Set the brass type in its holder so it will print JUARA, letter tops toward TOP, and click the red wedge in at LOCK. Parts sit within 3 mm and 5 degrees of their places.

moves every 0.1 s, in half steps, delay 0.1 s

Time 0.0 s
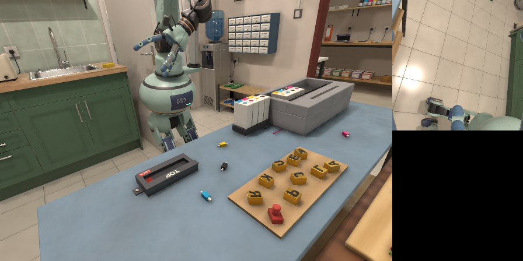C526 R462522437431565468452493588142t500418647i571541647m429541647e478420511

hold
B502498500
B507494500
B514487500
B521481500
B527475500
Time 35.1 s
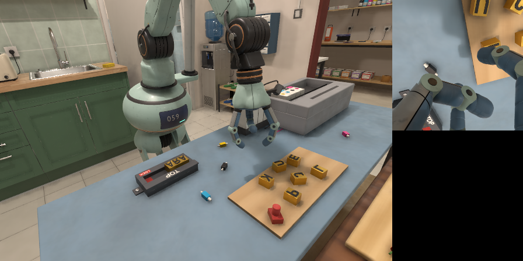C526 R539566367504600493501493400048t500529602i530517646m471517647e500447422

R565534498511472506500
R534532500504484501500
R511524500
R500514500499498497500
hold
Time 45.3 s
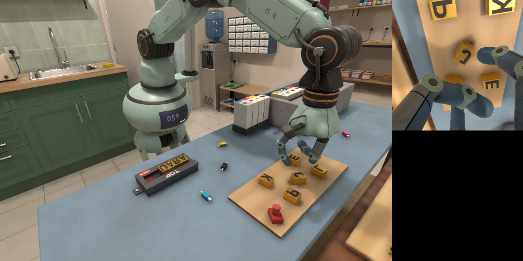C526 R559573347500600500493500600048t500529602i529517647m471517647e510474409

hold
hold
R496512499500506500500
R494526498499510502500
R496534499499508502500
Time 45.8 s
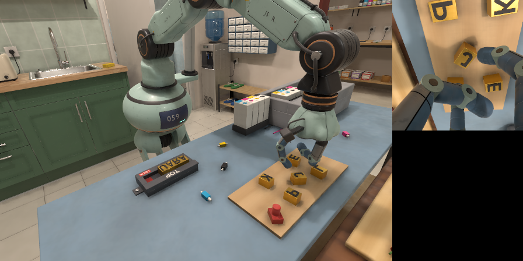C526 R558575347500600500497500600048t500529602i529517647m471517647e510475409

R498532499
R500526500
R500520500
R500510500
hold
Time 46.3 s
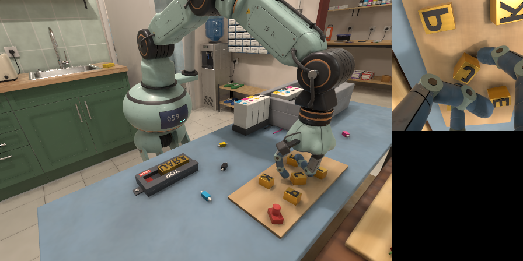C526 R558582347499600500498500600048t500528602i529517647m471517647e511479408

hold
Ri491495500m509495500
hold
Ri490495500m510494500
Rm507496500
Ri495497500m508496499
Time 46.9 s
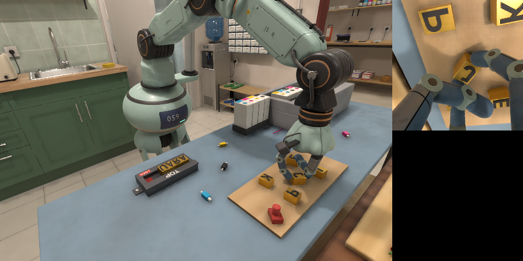C526 R558582347499600500498500600036t500529602i522512647m478512647e511479408

Ri492496498m510495497
Ri489495497m512495495
Ri486496495m514496494
Ri484497494m515498494
Ri482498493m515500494
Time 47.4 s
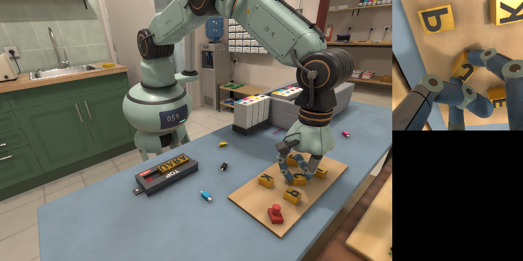C526 R558582347499600500498500600033t500529602i521509648m480509647e511479408

hold
hold
R500488500
R500474500
R493450502498502499500
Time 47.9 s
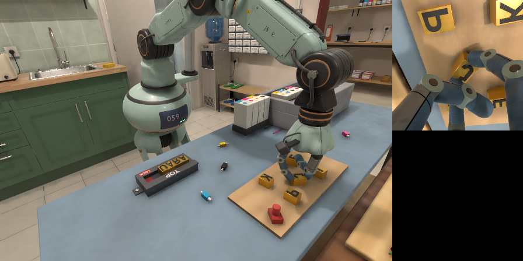C526 R558580347499600500498500600033t500529602i520510647m480510647e511477408

R478434502497504497500
R440434507490512492500
R401448514481520487500
R373464519471526481500
R366478523465530479500
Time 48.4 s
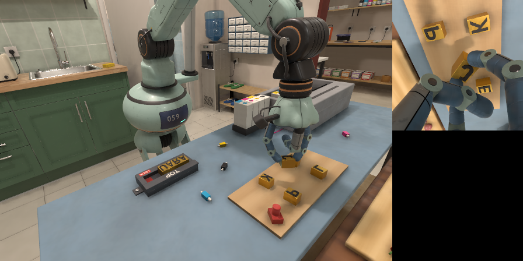C526 R542566348507599488510511599033t500529602i520510647m479510647e497450417

R366486523470534483500
R366492521481536489500
R365496518495538496500
R368498517510538502500
R367500514528540506500
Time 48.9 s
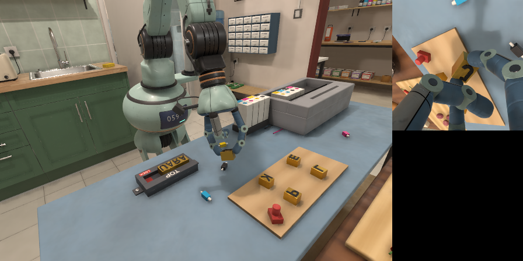C526 R506562353511594467543525587033t500529602i520510647m480510647e480436425

R367502513540542506500
R372508512543542505500
R378516512539542504500
R402530511525536501500
R433542507513524500500
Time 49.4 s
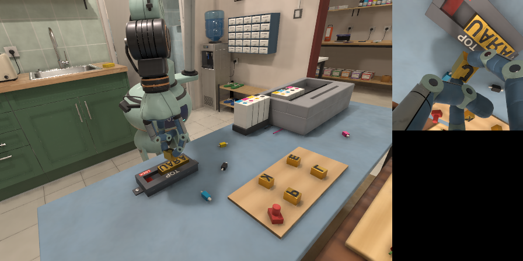C526 R471565358501600496573502568033t500529602i520510647m479510647e468439417

R464540504506514502500
R489530500
R500516500
hold
hold
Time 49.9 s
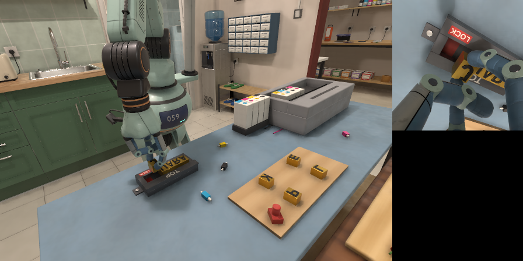C526 R465573358501600500579500561033t500528602i520510647m479510647e466443413

R498506499501500498500
R498512499500500496500
R498516499
R500518500
R500518500
